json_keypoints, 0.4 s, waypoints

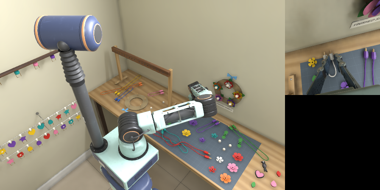R 685 27 44, 38 2 -92, 4 -100 0, 21. Base. Camera -325 -507 1123, 51 57 -65, 71 -70 -7
{"arm": {"points": [638.9, 24.5, 155.1, 684.1, 47.1, 44.3, 685.6, 6.2, 44.1]}, "base": [0.0, 0.0, 0.000]}

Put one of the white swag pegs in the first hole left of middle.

{"arm": {"points": [639.6, 24.7, 139.8, 684.7, 47.3, 29.0, 686.2, 6.4, 28.9]}}
